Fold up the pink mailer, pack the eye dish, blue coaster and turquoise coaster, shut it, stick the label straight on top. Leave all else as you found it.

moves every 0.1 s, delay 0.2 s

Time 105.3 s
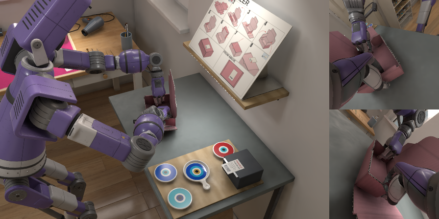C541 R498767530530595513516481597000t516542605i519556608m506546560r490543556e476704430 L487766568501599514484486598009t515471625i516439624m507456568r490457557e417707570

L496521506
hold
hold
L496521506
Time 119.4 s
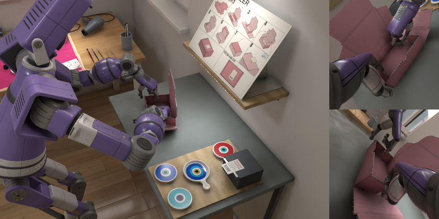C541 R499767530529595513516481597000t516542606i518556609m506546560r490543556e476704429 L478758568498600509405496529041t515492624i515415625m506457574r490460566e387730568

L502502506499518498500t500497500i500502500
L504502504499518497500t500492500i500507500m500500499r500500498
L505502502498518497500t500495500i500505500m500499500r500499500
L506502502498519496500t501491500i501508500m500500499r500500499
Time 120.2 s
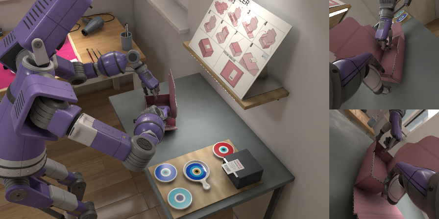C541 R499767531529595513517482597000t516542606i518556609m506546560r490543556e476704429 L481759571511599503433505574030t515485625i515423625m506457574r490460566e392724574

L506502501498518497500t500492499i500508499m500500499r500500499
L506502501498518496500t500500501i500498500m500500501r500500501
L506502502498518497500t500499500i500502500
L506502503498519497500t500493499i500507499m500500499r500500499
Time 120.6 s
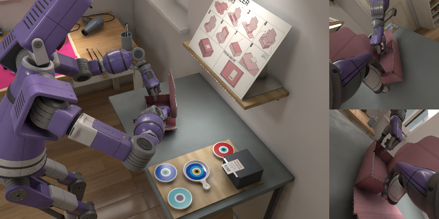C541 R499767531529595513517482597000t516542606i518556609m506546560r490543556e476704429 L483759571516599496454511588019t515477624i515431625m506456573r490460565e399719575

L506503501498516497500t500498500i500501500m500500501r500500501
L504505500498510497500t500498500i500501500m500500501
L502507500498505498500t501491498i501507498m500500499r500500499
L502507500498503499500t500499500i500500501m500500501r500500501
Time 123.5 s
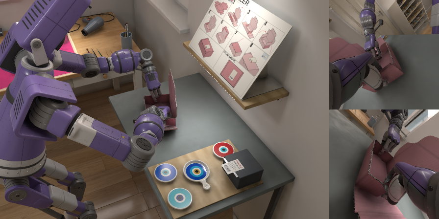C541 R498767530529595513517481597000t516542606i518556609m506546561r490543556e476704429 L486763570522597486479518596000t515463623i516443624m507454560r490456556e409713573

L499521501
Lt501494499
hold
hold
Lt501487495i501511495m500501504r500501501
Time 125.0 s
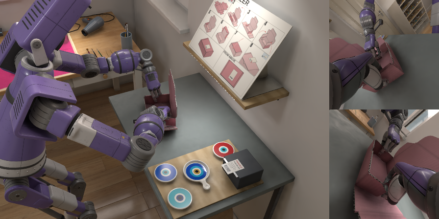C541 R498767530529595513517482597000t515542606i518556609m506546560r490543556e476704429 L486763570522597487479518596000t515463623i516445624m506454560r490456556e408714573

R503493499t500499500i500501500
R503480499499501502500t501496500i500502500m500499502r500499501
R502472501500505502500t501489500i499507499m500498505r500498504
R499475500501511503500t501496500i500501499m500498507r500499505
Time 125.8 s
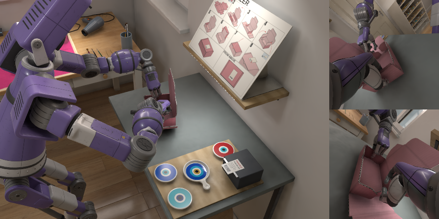C541 R497755528525596509533482593005t517533606i518562608m506543569r490541562e477702427 L486763571522597487479518596000t515463623i516445624m506455559r490456555e408713573

R497496500501519504500t499494500i499506500
R497496500501519505500t500497500i500502500m500500503r500500501
R498497500501519505500t499491502i499507500r500500501
R497496500501519504500t500497500i500502500
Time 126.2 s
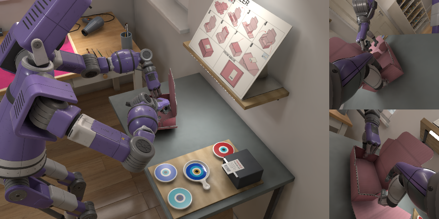C541 R495752527521598505557483580016t517526606i517569608m506543573r490540565e475706430 L486763571522597487479518596000t515463623i516445624m506455559r490456555e408713573

R497496499501518504500t499494500i499506500
R497496499501519505500t500498499i500502500
R498497499501519505500t499495501i499505500
R498496500500519505500t500497501i500502500e498504516
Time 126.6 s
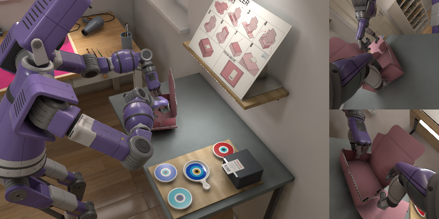C541 R493750526516599502577486562025t516519607i516575608m506544574r490540566e474710435 L486763571522597487479518596000t515463623i516445624m506455559r490456555e408713573

R497496500500518504500t499495503i499504503e499503516
R498496500501518504500t500498500i500501500e498504516
R498497499501518505500t499496504i499504505e496506515
R498496499501518505500
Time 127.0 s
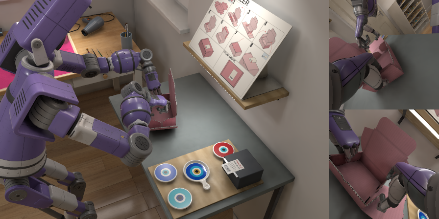C541 R491748525510599501592491539032t516515609i516579609m506544574r490540566e473711441 L486763571522597487479518596000t515463623i516445624m506455559r490456555e408714573

R499498500500511503500
R501501501499504501500
hold
hold
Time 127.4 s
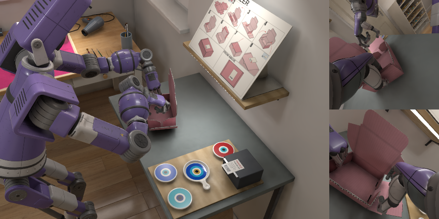C541 R489746525505600501598495520036t515511612i515582613m506544574r490540566e471713446 L486763571522597487479518596000t515463623i516445624m506455559r490456555e408713573

hold
hold
R503503502
hold
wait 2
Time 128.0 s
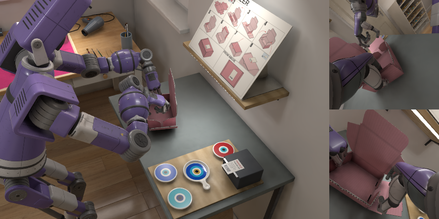C541 R490746525505600500598495520036t515512612i515582614m506544574r490540566e471713446 L486763571522597487479518596000t515463623i516445624m506455559r490456555e408713573

Rt500499501i500501501
Rt501495506i499506507
Rt502487511i500515511
Rt500481510i500519508
Rt498484505i501515503
Rt500490500
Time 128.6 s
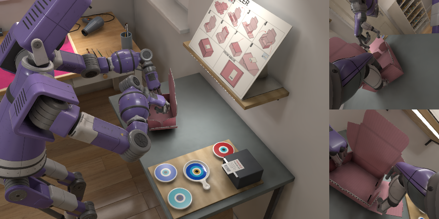C541 R490747525505600500598495520052t516502621i514595623m506544574r490540566e471713446 L486763571522597487479518596000t515463623i516445624m506455559r490456555e408713573

Rt500495499
hold
hold
hold
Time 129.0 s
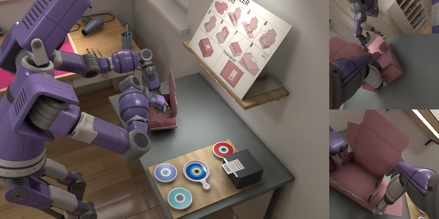C541 R490747525505600500598495520072t515487623i515605624m506544574r490540566e471713446 L486763571522597487479518596000t515463623i516445624m506455559r490456555e408713573

R491502520506501496500t500503501i500494502
R481502538511501492500t500508502i500491502e489510524
R473502549514501489500t500511501e485512532
R476502547514501489500t500511501i500493500e483511531
R479509543513500490500t500511500i500491500e482512527
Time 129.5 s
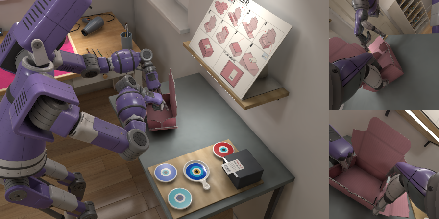C541 R485747534512599510597486518063t515493624i515598626m506544574r490540566e468716454 L486763571522597487479518596000t515463623i516445624m506455559r490456555e409713573

R485515537512500491500t500502500i500497500e483511521
R493520528509499493500t500512500i501487500m500500498r500500498
R500521521506499495500t500502500i500498500m500500501r500500501
R508515512503499497500t500503500i500498500m500500501r500500501
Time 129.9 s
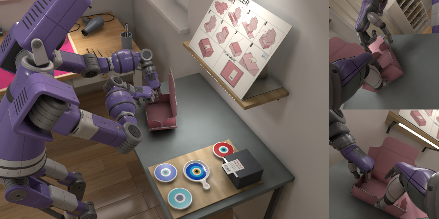C541 R477750551526593527594470513049t515503625i515591626m506544574r490540566e461720463 L486763571522597487479518596000t515463623i516445624m506455559r490456555e408713573

R511508506t500501500i500498500m500500501r500500501
R513503503t500513499i501485499m500500498r500500498
R513502502t500499499i500501499m499500500r500500499
R509502502t500502500i500499500m500500501
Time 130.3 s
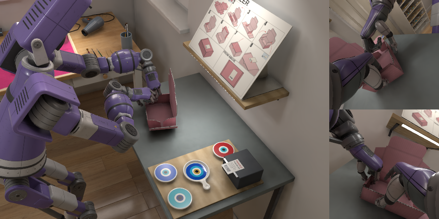C541 R479754556529591531593465513041t515508625i515584626m506544574r490540566e460721464 L486763571522597487479518596000t515463623i516445624m506455559r490456555e408713573

Rt499500500i499507500m500500501r500500501
R504502501
Rt500504500
R504502501t500505500
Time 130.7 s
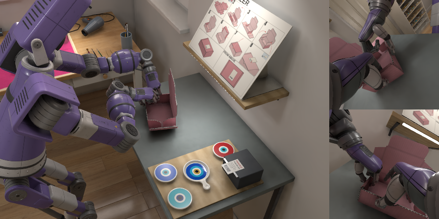C541 R481754556529591531593466513042t515506624i515583626m506544574r490540566e460721464 L486763571522597487479518596000t515463623i516445624m506455559r490456555e409713573

R506502501t500506500
R507502502
R508502502t499507500
R508502502t499509500
R508502501t500510500
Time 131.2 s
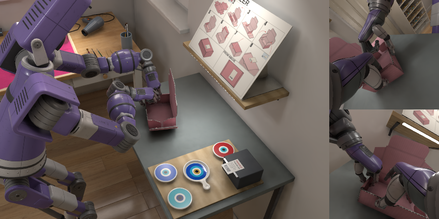C541 R482754556529591531593466514044t515505624i515584625m506544574r490540566e460720464 L486763571522597487479518596000t515463623i516445624m506455559r490456555e409713573

Rt500511500
Rt500512500
Rt500513500
Rt500514500
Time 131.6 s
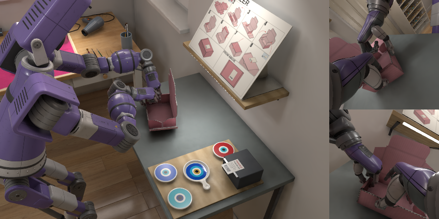C541 R482754556528591531593466514045t515504624i515584625m506544574r490540566e461720464 L486763571522597487479518596000t515463623i516445624m506455559r490456555e409713573

Rt500515500
Rt500516500 Lt503477490i504520490
Rt500517500 L498521501t502482493i503516493
Lt501486495i502512495
Rt500516499 L498522501t501489496i502510496
Rt500516499 Lt501490497i501508497
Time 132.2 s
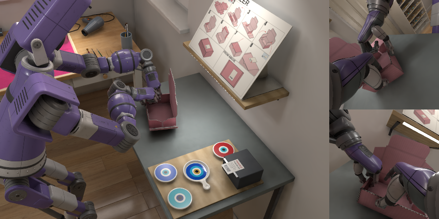C541 R482754556528591531593466514042t515507624i515584625m506544574r490540566e461720464 L486763571522597487479518596000t515463623i516445624m506455559r490456555e409713573

Rt501517499 Lt501492498i501507498
Lt501493498i501506498
Li501505498
Lt501494498
Rt500517499
Li500504499
hold
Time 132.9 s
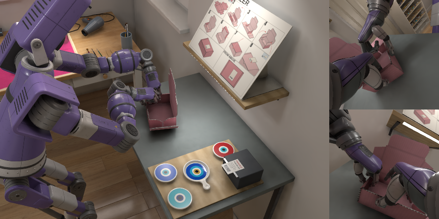C541 R482755556528591531593466514041t515508624i515584625m506544574r490540566e461720464 L486763571522597487479518596000t516464623i517444624m506455559r490456555e409713573

Rt501517499 Lt500495499
hold
Rt502516499
Lt501493498i501506498
L497522500501500503500t501492498i501507498
R505501501t502516499 L497522499503500503500
L497523499504500504500i501507498
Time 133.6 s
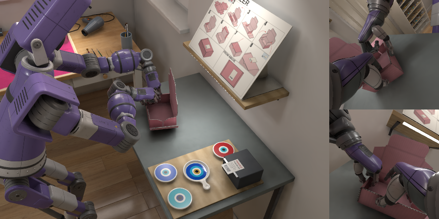C541 R482755556528591531593466514039t515509624i515584625m506544574r490540566e461720464 L486763571522597487479518596000t515464623i516443624m506455559r490456555e409713573

R504501501
Rt503515499 L497523499503500504500
Rt503514499 L497523499504500503500
Rt503513499 L497523499504500503500
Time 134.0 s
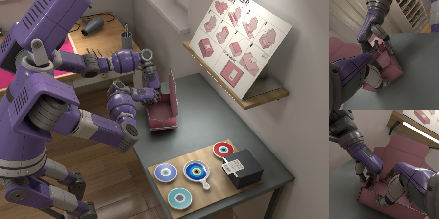C541 R482755556528591531593466514038t515511624i515584625m506544574r490540566e460721464 L486763571522597490479515597000t516464624i516444624m506455559r490456555e408714573

L497523499503500503500
Rt503512499
hold
L497523500501499503500
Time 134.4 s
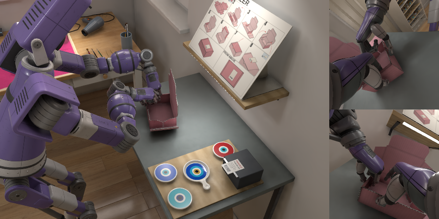C541 R482755556529591530593466514038t515511624i515584625m506544574r490540566e460721464 L486763570522597494480510597000t516464624i516444624m506455558r490456555e408714573

Rt504511499
hold
Rt504510499
hold
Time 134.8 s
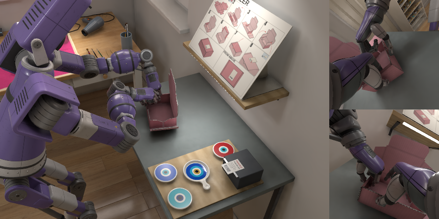C541 R482755556529591530593466514038t516511624i515584625m506544574r490540566e460721464 L486763570522597495479510597000t516464624i516444624m506455558r490456555e407714573

hold
R504500502t503510500 L497520500t500493498i501505499
Rt503509500 L497517500t500494498i501504499
L497514500t500495499i500503499
L497512500t500496499i500503499r500501501
Li500503499m500500506
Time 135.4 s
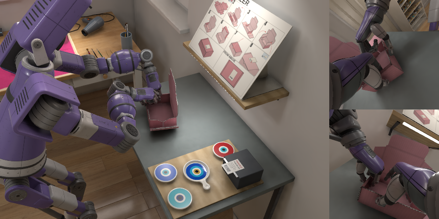C541 R482755556529591530593466514039t516510624i515584625m506544574r490540566e460721464 L486763571521598495479510597000t515464624i517444625m506455558r490456555e407715573

R503501501t503509500 Li500503499
Lr500500501
L498512500t500497499i500503499m500501506
Rt503508500 Lr500501501
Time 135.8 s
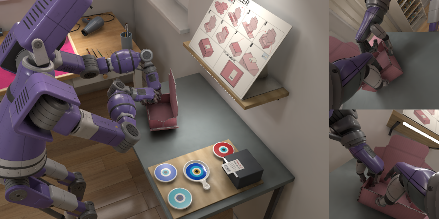C541 R482755556529591530593466514039t516510625i515584625m506544574r490540566e460721464 L486763571521598495479510597000t515464624i516443625m506455560r490457557e407715573

Lr500501501
L498512500t501496499
Lr500500501
L498510500m500500506
L498507500
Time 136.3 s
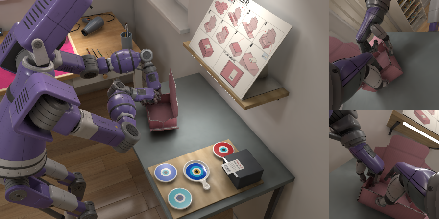C541 R482755556529591530593466514039t515510625i515584625m506544574r490540566e460721464 L486763570521598495479510597000t515464624i516443625m506456560r490458558e407715573

Rt504507499 L498505500
L498503500
hold
hold
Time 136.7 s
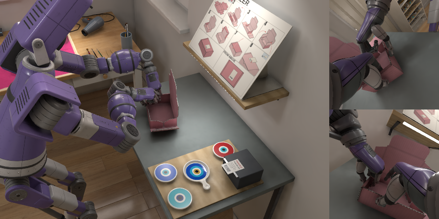C541 R482755556529591530593466514039t516510624i515584625m506544574r490540566e460721464 L486763571520598495479509597000t515465624i516443625m506456563r490458558e407715573

Rt503505500
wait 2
Rt502504500 L498508499
L498512499
R501500501 L498516500
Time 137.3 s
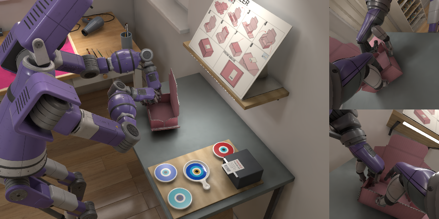C541 R483755556529591530593466514038t516511624i515584625m506544574r490540566e460721464 L486762571520598495479509597000t514465624i516443625m506456564r490458558e407715573

Rt502504501 L497520500
Rt502503501 L497521500
L497522500500500503500
Rt501502500 L497523500
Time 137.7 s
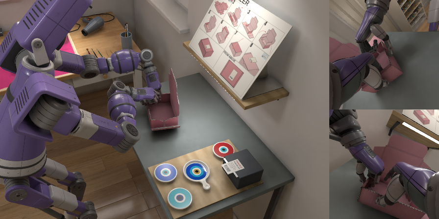C541 R482755556529591531593466513038t517511625i515584625m506544574r490540566e460721464 L486763570521598495479510597001t515466624i516444624m506455561r490458558e407715573

L496524500
Rt500501500 L496524501
Li500501500
Rt500500499
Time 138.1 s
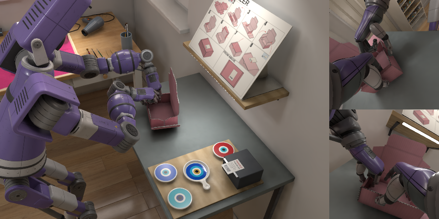C541 R482755556529591531593466513038t518511625i515584625m506544574r490540566e460721464 L486763570521598495479509597002t515467624i516445624m506455559r490458558e408714573

Rt499500500
Rt499499500
L496523500
Rt498499500
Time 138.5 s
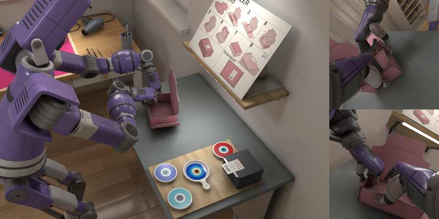C541 R482755556529591531593466513038t518511624i515584625m506544574r490540566e460721464 L486764571521598495479509597001t515467624i516445624m506456558r490458558e408714573

hold
L496522500
L496519500
Rt499500500 L496515499
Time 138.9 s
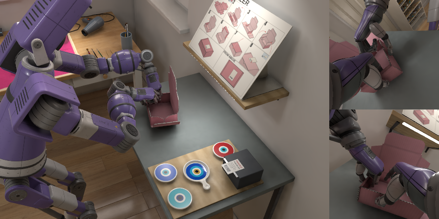C541 R482755556529591531593466513039t516509625i515584625m506544574r490540566e460721464 L486764571521598495479509597001t515467624i516445624m506456558r490458558e408714573

L496512499
L497509500
L497509500
hold
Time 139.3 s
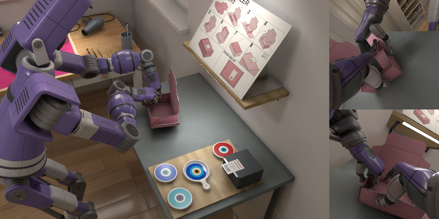C541 R483755556529591530593466513040t515509625i515584625m506544574r490540566e460721464 L486763571520598495479509597002t515466624i516444624m506455559r490458558e407715573

hold
L497510500
hold
R500499500
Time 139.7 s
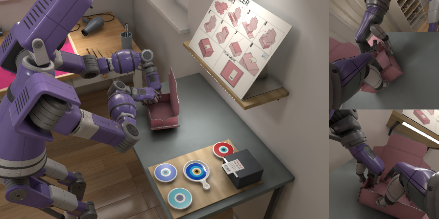C541 R483755556529591531593466513040t515509625i515584625m506544574r490540566e460721464 L486763570520598495479509597002t515466624i516444625m506455561r490458558e407714573

R499489497t500501499e505495498
R498479494499499501500e509492496
R502481493495495503500
R508491494491490505500t500502500i500498500
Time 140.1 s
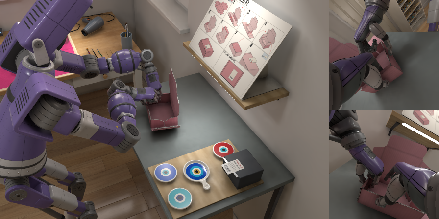C541 R482751555529591531593466513039t515509624i515584625m506544574r490540566e462719463 L486763570520598495479509597002t515466624i516444625m506455561r490458558e407714573

R512498497489488507500t500505501i500495500m500500499
R513502497488487507500t500502501i500498500m501500500
R513503498489487507500m500500501
R514504498489487507500t500501500i500499500m500500501
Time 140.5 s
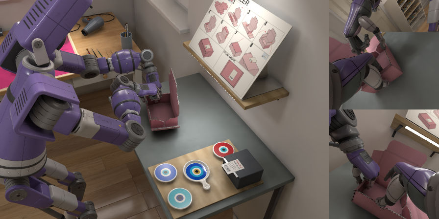C541 R485748553519596523592475529035t515512624i515581625m506544574r490540566e468714460 L486763570520598495479509597002t515466624i516444625m506455561r490458558e407714573

R513505498489487507500t500503500i500495500m500500499
R513507498489488507500t500501500i500499500m500500499
R512516498490489507500e507489501
R509525499492491505500e503496502
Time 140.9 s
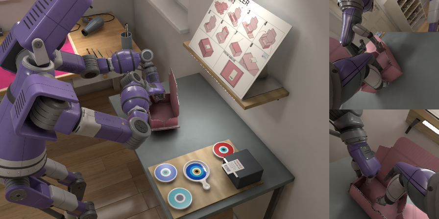C541 R489750551507599509587490549032t515514625i515578625m506544574r490540566e472709459 L486763570520598495479509597002t515466624i516444625m506455561r490458558e407714573

R505535500495494503500e496506502
R502539501e492512502
R501534501
R500523500
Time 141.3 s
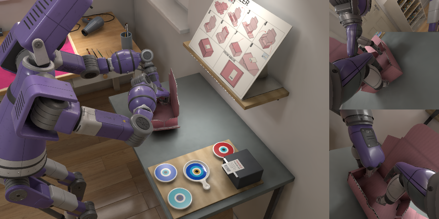C541 R492761550500600500581501559033t515514625i515580625m506544574r490540566e471710460 L486763570520598495479509597002t515466624i516444625m506455561r490458558e407715573

R500511500
hold
hold
Ri501501500 L498513501
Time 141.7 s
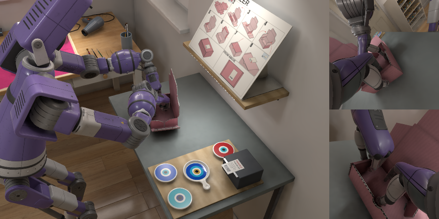C541 R492766550500600500581500558033t515513624i515579625m506544574r490540566e470711461 L486763570520598495479509597002t515466624i516444625m506455562r490458558e408714573

Rt501501500 L498516500
L497519500
Ri501501501 L497521500
L497523500
L497524500
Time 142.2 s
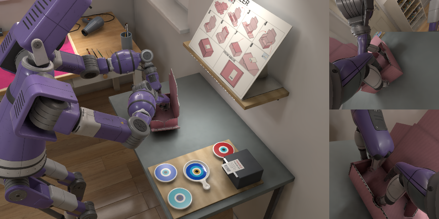C541 R492766550500600500581500558033t515514624i515580625m506544574r490540566e470711461 L486763570521598495479509597002t515467624i516445624m506455561r490458558e408715573

L497525500
L497526500
hold
hold
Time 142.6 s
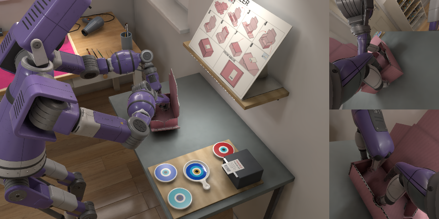C541 R492766550500600501581499558033t515514624i515580626m506544574r490540566e470711460 L487763570521598496479509597003t515468624i516446624m506455560r490458558e408715572

hold
Ri501500500
hold
hold
Rt500499501i501500500
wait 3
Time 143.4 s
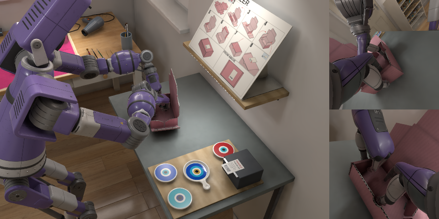C541 R492766550500600501581500558033t515514624i515581625m506544574r490540566e470711460 L487764570521598496479509597003t515469625i516446624m506455559r490458558e408715572

Rt501498500 L496524501t501489497i501503499r500500501
Lt502480494i502512495
L496523501t503470488i504521490r500500499
Lt504467486i504522488m500500505
Ri500499500 L496522501r500499498
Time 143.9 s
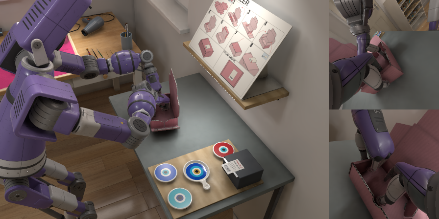C541 R492766550500600500581500558033t515514624i515580625m506544574r490540566e470711460 L487764570521598496479508597001t515468624i517449623m506455559r490458559e408715573

L496521501m500500504r500499498
R500510500t501498500 L496519501
L496518501
L497517501
L497515502
Ri500501500 L497514502
L497513502
Rt501500501 L497511502
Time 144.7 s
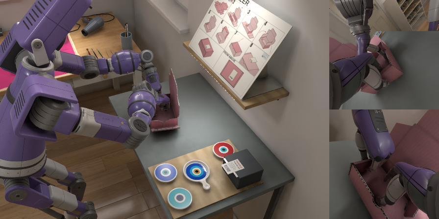C541 R492766550500600500581500559034t515513624i515579625m506544574r490540566e470711460 L486763570520598496479508597000t515467624i517449623m506454560r490457556e408715573

Ri500501501 L497510502
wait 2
L497513501
Ri500502500 L497516501
L497519501
Rt501500500i500502500 L497521501
L497523501
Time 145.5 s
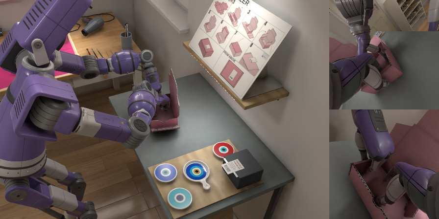C541 R492766550500600500581500559033t515513625i515579626m506544574r490540566e470711461 L486763570521598496479509597000t515467624i517449623m506454560r490457556e408715573

Rt502500500 L496524500
hold
Rt502499500 L496525500
hold
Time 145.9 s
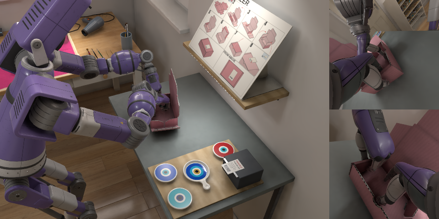C541 R492766550500600500581500559033t515514624i515580625m506544574r490540566e470711461 L487764570521598496479508597000t515467624i518449623m506455559r490457556e407715572

hold
hold
Ri501501500
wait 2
L496520501t503474490i502514493
L496515501t502478492i501510495
L497509502t502481494i500508496m500500503
L497505502t502484495i499506497
